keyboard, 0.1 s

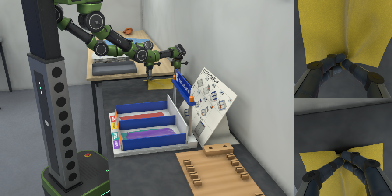R 208 756 2052, 1 100 -1, 14 -1 -99, 0, tips 0 -7 145, 12 6 147, -12 7 147. L 6 751 2027, 0 100 1, 14 1 -99, 0, tips 0 6 144, 12 -4 147, -12 -7 144. Base. Camera 795, -1 41 91, 100 2 0

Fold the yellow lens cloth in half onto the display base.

R> r5 L> r4
